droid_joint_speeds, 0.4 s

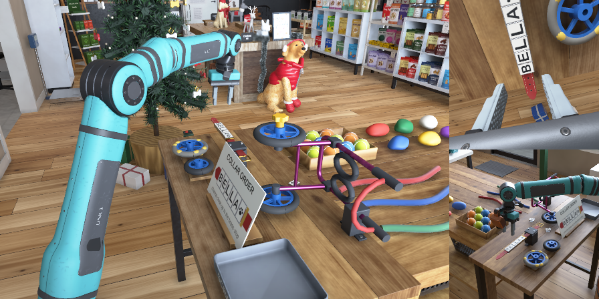R joints -54 23 69 8 85 -47, 527 694 186, -9 11 -99, -98 -18 7, 48. Camera 378 -570 598, 11 89 -44, 99 -13 -1

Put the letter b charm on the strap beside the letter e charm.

[-0.05, 0.00, -0.04, -0.18, 0.09, 0.05, 0.57]
